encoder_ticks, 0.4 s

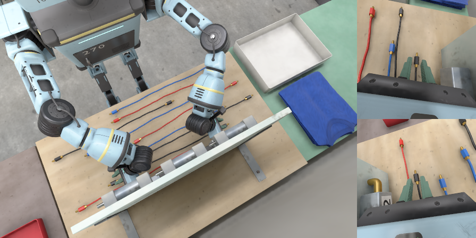R joints 116 2 -127 55 -92 95 -39, 601 -203 907, -1 -67 -74, -100 1 0, 21. L joints 117 22 -123 73 -106 92 -44, 600 312 908, 8 66 -75, 99 -12 0, 24. Torso joints 447. Base. Camera 744 -18 1853, -26 17 -95, 47 88 3
3362,2076,608,2671,1001,3134,1606,21,3382,2296,654,2874,842,3091,1548,24,447,0,0,2048

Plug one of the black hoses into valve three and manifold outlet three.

3339,2091,600,2663,986,3103,1598,21,3344,2279,647,2809,836,3072,1539,24,447,0,0,2048
